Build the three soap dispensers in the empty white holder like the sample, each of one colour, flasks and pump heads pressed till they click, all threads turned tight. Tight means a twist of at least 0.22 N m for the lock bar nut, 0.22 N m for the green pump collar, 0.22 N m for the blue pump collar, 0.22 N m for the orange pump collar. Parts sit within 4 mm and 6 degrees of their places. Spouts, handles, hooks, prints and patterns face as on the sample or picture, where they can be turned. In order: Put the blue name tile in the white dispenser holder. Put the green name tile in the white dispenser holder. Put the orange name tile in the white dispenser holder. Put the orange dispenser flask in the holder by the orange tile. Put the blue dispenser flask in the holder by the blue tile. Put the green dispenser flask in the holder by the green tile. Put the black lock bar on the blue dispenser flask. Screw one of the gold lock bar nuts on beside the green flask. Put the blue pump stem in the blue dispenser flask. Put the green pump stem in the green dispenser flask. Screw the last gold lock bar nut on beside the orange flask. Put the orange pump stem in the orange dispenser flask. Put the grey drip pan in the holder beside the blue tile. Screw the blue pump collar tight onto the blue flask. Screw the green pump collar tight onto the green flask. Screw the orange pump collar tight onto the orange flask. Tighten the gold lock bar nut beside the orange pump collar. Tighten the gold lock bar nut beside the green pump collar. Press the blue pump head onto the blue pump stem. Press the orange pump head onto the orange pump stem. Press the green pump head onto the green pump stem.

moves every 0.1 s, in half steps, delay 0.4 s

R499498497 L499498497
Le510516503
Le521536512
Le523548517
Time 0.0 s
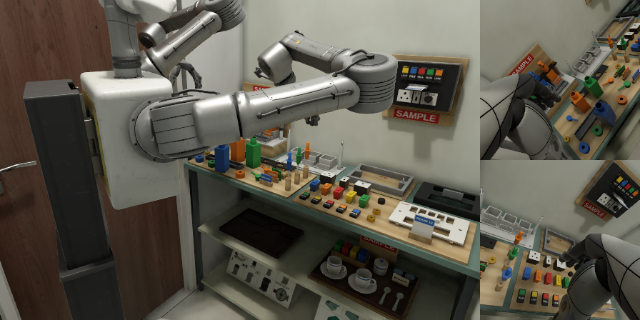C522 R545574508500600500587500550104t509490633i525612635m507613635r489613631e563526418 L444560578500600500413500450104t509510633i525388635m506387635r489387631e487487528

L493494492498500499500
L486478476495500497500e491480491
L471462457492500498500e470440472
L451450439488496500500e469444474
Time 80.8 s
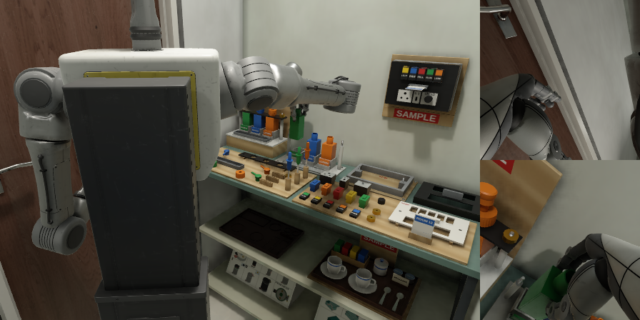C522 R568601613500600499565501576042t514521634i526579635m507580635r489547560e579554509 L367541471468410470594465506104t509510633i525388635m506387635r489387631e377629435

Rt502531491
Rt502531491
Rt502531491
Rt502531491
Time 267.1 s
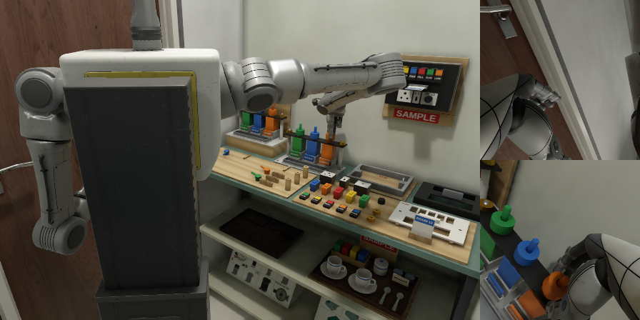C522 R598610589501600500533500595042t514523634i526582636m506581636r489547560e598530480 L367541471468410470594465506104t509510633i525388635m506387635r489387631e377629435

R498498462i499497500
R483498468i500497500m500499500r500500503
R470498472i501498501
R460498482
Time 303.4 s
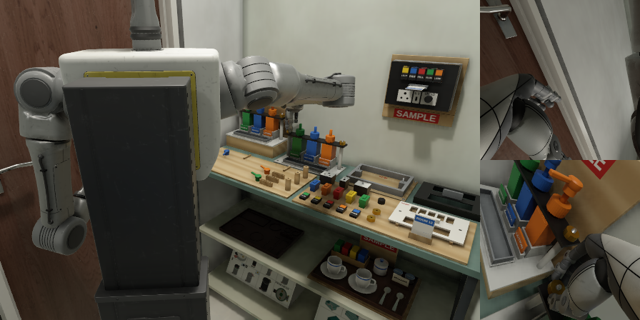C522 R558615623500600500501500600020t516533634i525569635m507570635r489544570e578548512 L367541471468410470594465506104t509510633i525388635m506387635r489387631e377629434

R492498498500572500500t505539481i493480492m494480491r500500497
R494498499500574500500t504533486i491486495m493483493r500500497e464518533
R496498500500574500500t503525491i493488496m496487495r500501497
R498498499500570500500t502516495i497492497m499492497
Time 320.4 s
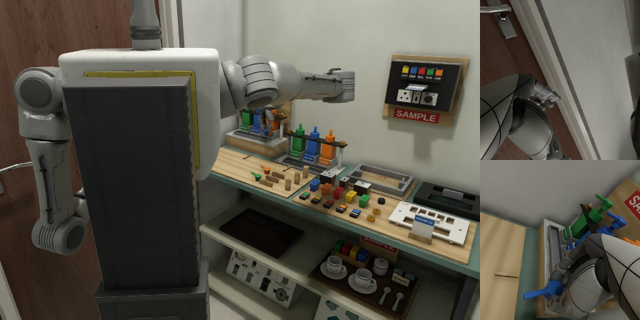C522 R533610614500600500460500592020t515531634i526568636m506567635r489545561e578545513 L367541471468410470594465506104t509510633i525388635m506387635r489387631e377629434

R591454475500510500500t501511497
R594454474498510499500t501511497
R593454476498510499500t501511497
R586464477500508500500t501511497i498492497e513470473
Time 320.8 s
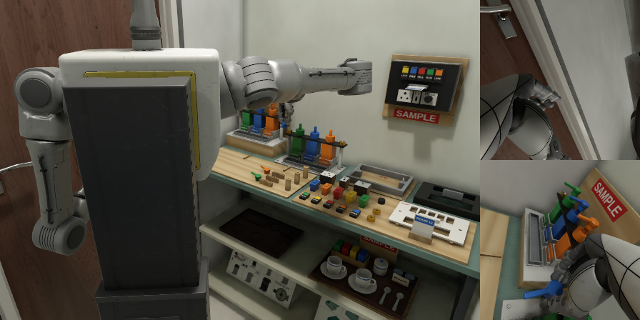C522 R554601610500600500467500594020t515531634i526568636m506567635r489547560e586537503 L367541471468410470594465506104t509510633i525388635m506387635r489387631e377629435

R576476478500508500500t501511497
R554494484500506500500t501511497
R528510490499504497500t500510498i499493498m500498499
R509510496t500510498
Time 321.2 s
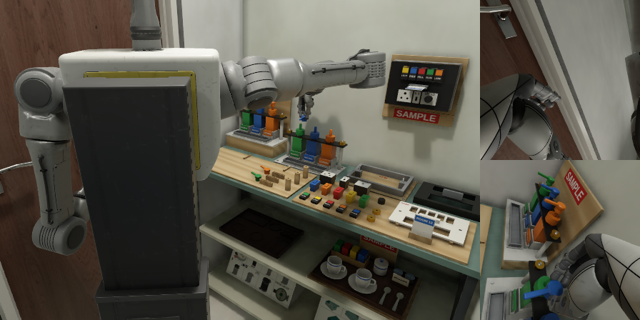C522 R574592605500600500474500596020t515531634i526568636m506567635r489547560e592530495 L367541471468410470594465506104t509510633i525388635m506387635r489387631e377629435

Rt500510498
Rt500510497
Rt500510497
Rt500510497
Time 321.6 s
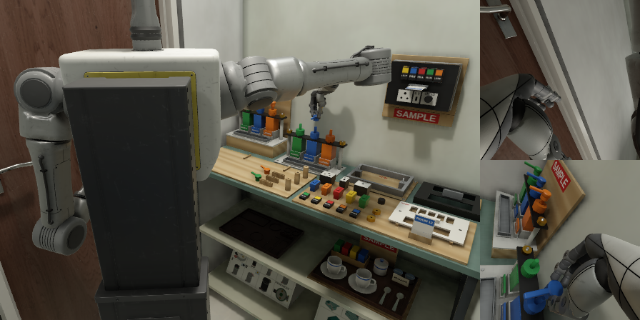C522 R584592602500600500477500597020t515530634i526567636m506567635r489547560e593527491 L367540471468410470594465506104t509510633i525388635m506387635r489387631e377629435

Rt500509498
Rt500509498
R496498498t500509498
Rt500510498
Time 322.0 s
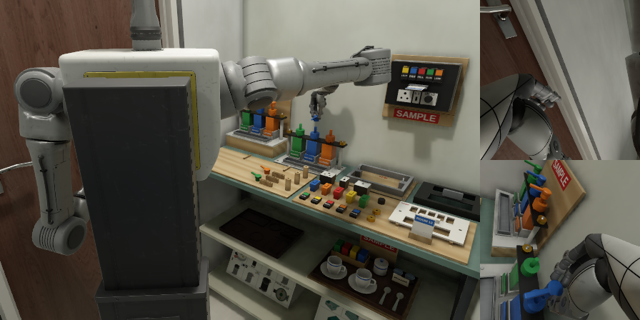C522 R585592602500600500477500597020t515531634i526568636m506567635r489547560e593527491 L367541471468410470594465506104t509510633i525388635m506387635r489387631e377629435

Rt500510498
Rt500510498
Rt500510498
R498502499501504503500t500510498
R500512500503510506500t500510498
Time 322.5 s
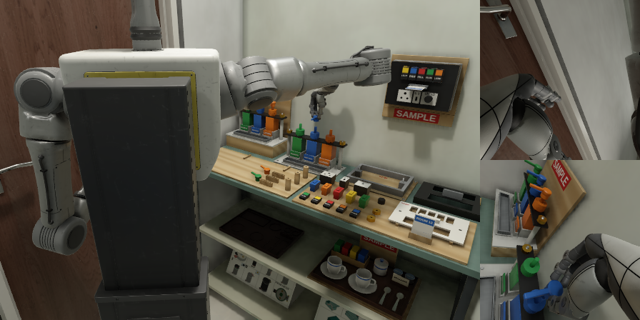C522 R584592603500600500477500597020t515530634i526568636m506567635r489547560e593527491 L367541471468410470594465506104t509510633i525388635m506387635r489387631e377629435

R503520499503512506500t500510497
R501524498t500510497
R496524498t500510497
R496520498t500510498i498492498
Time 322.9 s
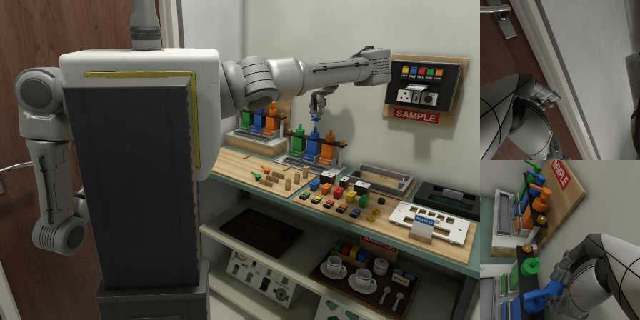C522 R584593603499600500480500598020t515531634i526568636m506567635r489547560e594528491 L367541471468410470594465506104t509510633i525388635m506387635r489387631e377629435

R496512498t500510498
Rt500510498
R497500496t500511497m500497499
R499500497t501513496i498491497
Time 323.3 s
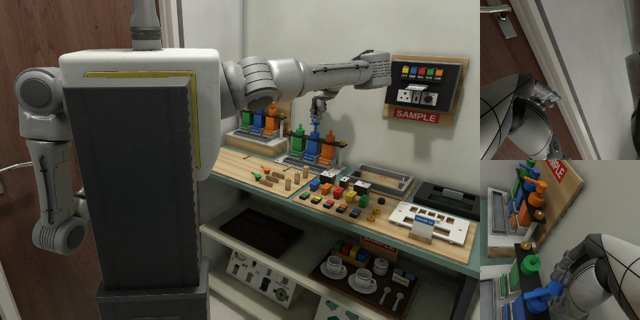C522 R585598603496600501484498599020t515531634i526568636m506567635r489547560e594530491 L367541471468410470594465506104t509510633i525388635m506387635r489387631e377629435

Rt501514496i498490497m500496499
R499504497t502525492i498485495m500491497r500499501
R497508496t504538484i497478491m500484493
R497514496t505542481i496476490m499482492
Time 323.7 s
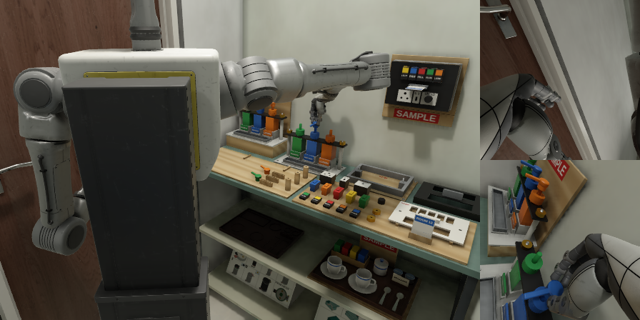C522 R585599603497600501484498599020t515530634i526567636m506567635r489547560e594531491 L367541471468410470594465506104t509510633i525388635m506387635r489387631e377629435

R497518496t505542480i495475489m499482491
R496522498t505542480
R496528498t505541480r500501499
R496532498t505541480i492479491m498482491
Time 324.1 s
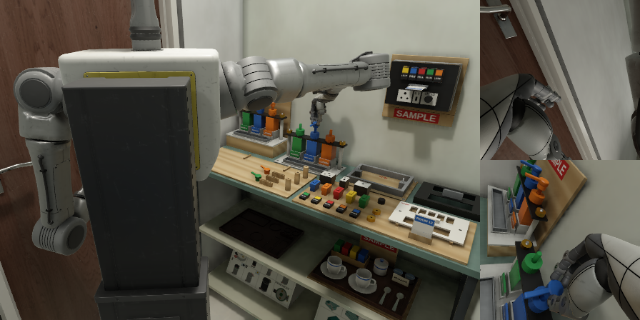C522 R585600603497600502484498599018t516532634i527567636m507566635r489546561e594531492 L367541471468410470594465506104t509510633i525388635m506387635r489387631e377629435

R496536498t505539482i492481492m498484492
R496534500t504538484i492481493m499485493
R495522502t505538483m501485493
R493520501t505540482i494479492
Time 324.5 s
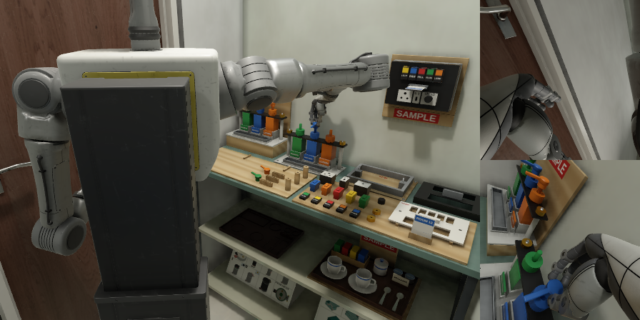C522 R585601603497600502484497599016t516532634i531565635m508565634r489546561e593532492 L367541470468410469593465506104t509510633i525388635m506387635r489387631e377629435

R493520501t505539483
Rt505538483i495479492m499485493
Rt504537484i494481492
Rt504536485i494481493m499486494
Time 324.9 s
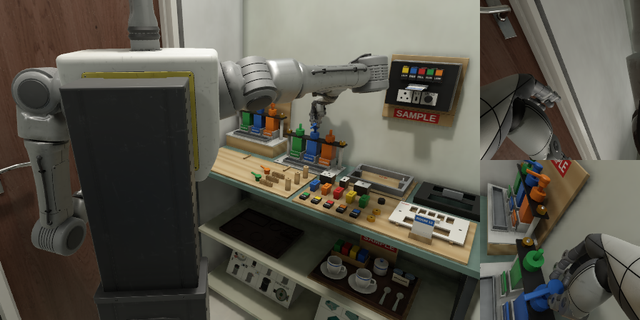C522 R585602603497600502484497599017t516532633i527566635m507564633r489547560e593533492 L367541470468410469593465506104t509510633i525388635m506387635r489387631e377629435

R494514499t504535486i495482493m499487494
R496508498t504536485i496481493m499486494
R500504500498502504500t504536485
R501504498499508511500t504536485
R501504498498510512500t502519494i497490497m501493497
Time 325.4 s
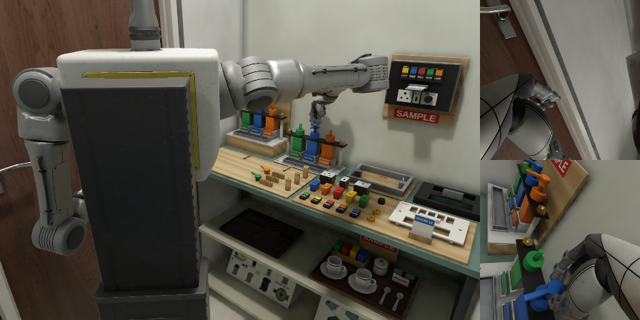C522 R585602603497600502484498599017t516532634i527566635m506564633r489547560e593533492 L367541470468410470594465506104t509510633i525388635m506387635r489387631e377629435

Rt500499500i499500500m501500500
Ri499500500m500501500
Ri499501500
Rt500501500i500501500m500501500
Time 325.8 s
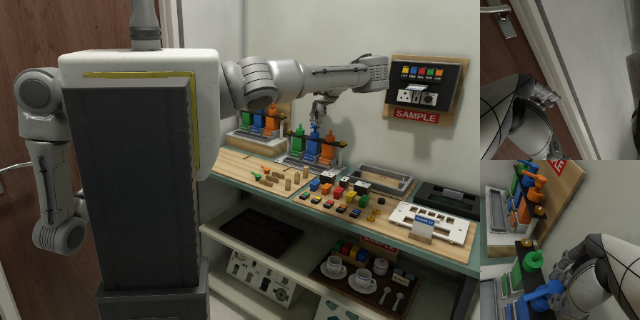C522 R585602603492600501487498599017t516532633i528566636m505563634r489547560e593532492 L367541471468410470594465506104t509510633i525388635m506387635r489387631e377629435

Rt500500499m500501500
Rt499497500i500505500m500506500r500500501
Rt499493500i500510499m500512501r500498505
Rt499494500i498509499m501511501
